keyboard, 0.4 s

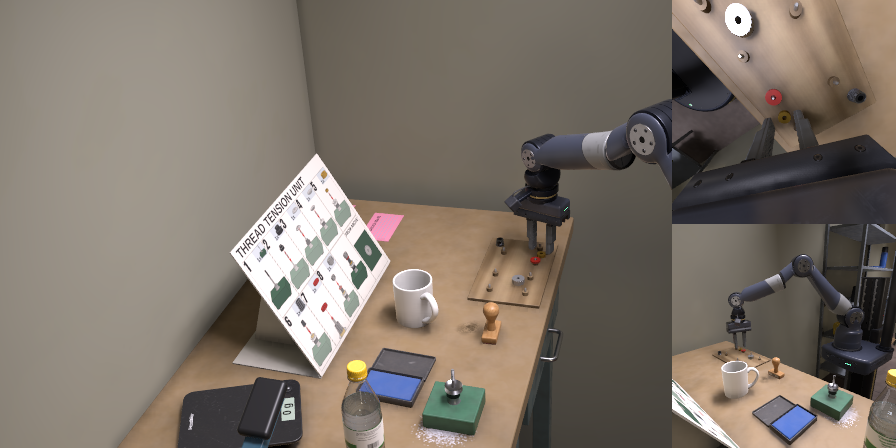R 343 1066 1714, 0 100 -1, -77 0 63, 30. Camera 1103, -5 49 87, 99 10 0

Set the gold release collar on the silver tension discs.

> f9
